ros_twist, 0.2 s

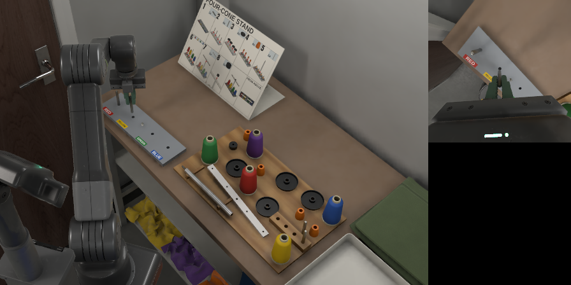R 629 143 99, 0 1 -100, 35 -94 -1, 8. Base. Camera -595 -490 1469, 63 18 -76, 28 -96 1

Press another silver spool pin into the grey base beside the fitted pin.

twist: {linear: {x: -0.001, y: 0.001, z: -0.050}, angular: {x: 0.00, y: 0.00, z: 0.00}}
gripper: {position: 0.000}
cmd_vel: {linear: {x: 0.000, y: 0.000}, angular: {z: 0.00}}
